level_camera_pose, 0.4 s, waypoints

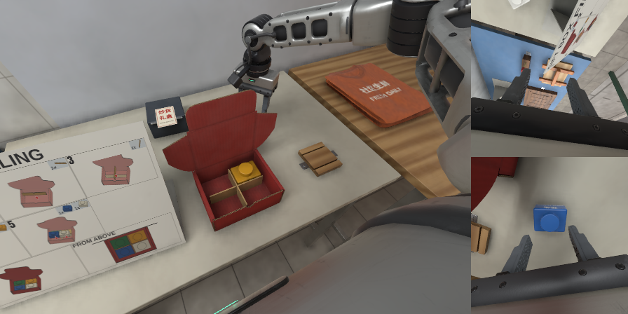R 53 405 502, 0 100 0, -89 0 45, 60. L -490 171 181, -30 94 -16, 47 0 -88, 60. Base. Head -26 52. Camera 528, 0 79 62, 100 0 0
R513601375500600500411500545060 L378543295470594484547500412060 B500500500 E500500

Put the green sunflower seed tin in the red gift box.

R513618376
